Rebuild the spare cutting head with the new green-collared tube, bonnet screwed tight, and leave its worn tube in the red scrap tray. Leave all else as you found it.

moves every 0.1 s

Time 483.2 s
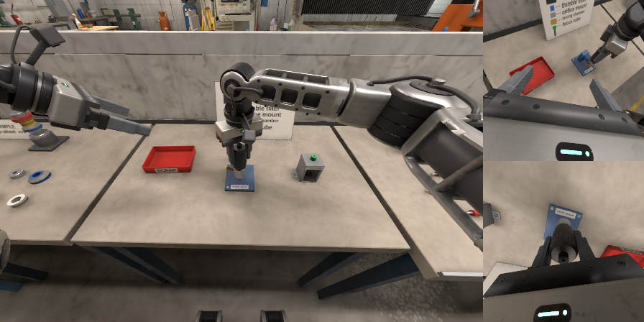C545 R495584335500600500412500453042e561531305 L438548330552567554572500431110e388570265 E500545

hold
R500500500500525500511
R500500500500550500500
R500500500500561500500
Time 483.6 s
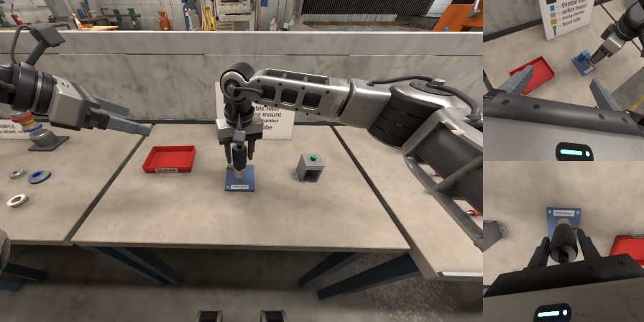C545 R495584335500600500401500486053e561531305 L438548330552567554572500431110e388570265 E500545

R500500500500561500500
R500500500500561500500
R500500500500562501500
R500500500500562501500
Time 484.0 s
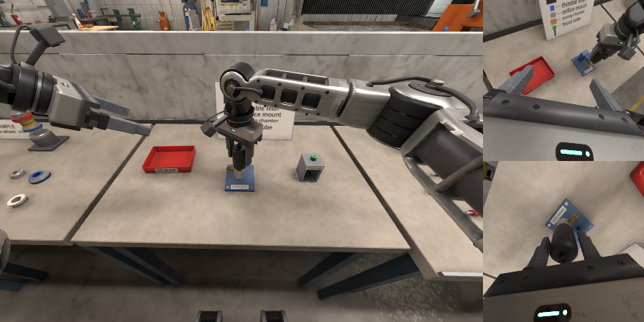C545 R495584335500600500427500569053e561531305 L438548330552567554572500431110e388570265 E500545

R500500500500562500500
R500500500500561500500
R500500500500561500500
R500500500500562500500
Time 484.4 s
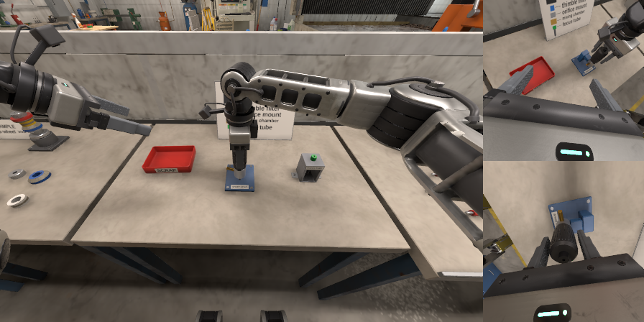C545 R495584335500600500508500600053e561532305 L438548330552567554572500431110e388570265 E500545

R500500500500562500500
R500500499500561500500
R500500500500561500500
R500501500500562500500
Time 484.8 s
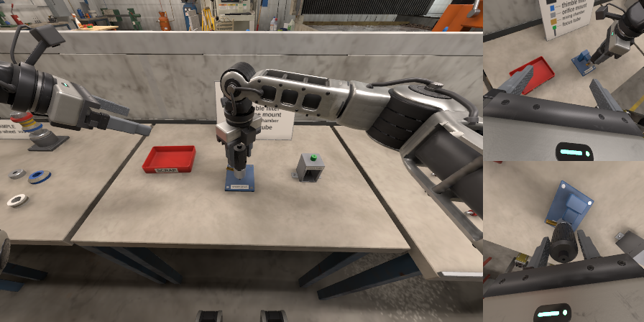C545 R495584335500600500583500555053e561532305 L438548330552567554572500431110e388570265 E500545

R500501500500562500500
R500500500500562500500
R500499500500562500500
R500500500500561500500
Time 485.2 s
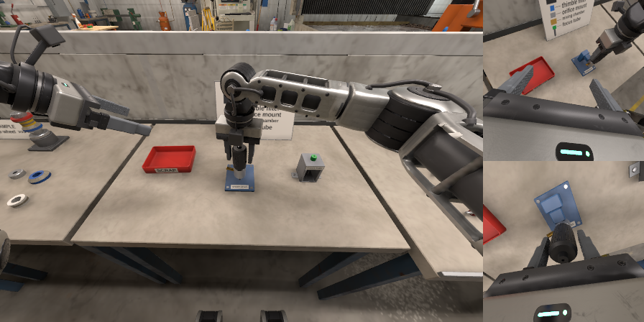C545 R495584335500600500595500468053e561533305 L438548330552567554572500431110e388570265 E500545

R500500500500561500500
R500500500500562500500
R500500500500558500500
R500500500500536500500
